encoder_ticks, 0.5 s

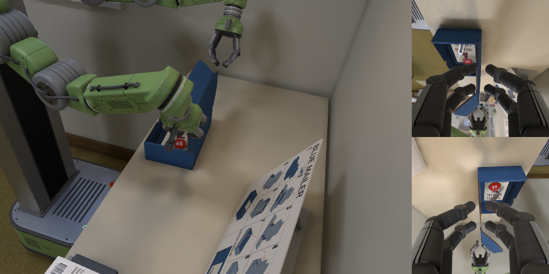R joints 10 35 16 62 110 -161 -105, 610 -152 231, -4 57 -82, -100 -5 2, 14, tips 18 -15 147, 18 15 146, -18 15 146, -18 -15 146. L joints 17 23 57 22 90 -141 -131, 602 211 230, -1 -57 -82, 100 3 -2, 14, tips 18 15 146, 18 -15 147, -18 -15 146, -18 14 146. Torso joints 737. Base. Camera 823 -787 802, -18 72 -67, 95 30 6
2166,2451,2231,2755,3298,221,857,14,18,-15,147,18,15,146,-18,15,146,-18,-15,146,2240,2307,2691,2302,3074,446,561,14,18,15,146,18,-15,147,-18,-15,146,-18,14,146,737,0,0,2048

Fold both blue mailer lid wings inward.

2145,2428,2158,2846,3185,346,751,13,18,-15,146,18,15,147,-18,15,146,-18,-15,146,2226,2211,2702,2395,3032,510,525,14,18,15,146,18,-15,146,-18,-15,147,-18,15,146,737,0,0,2048
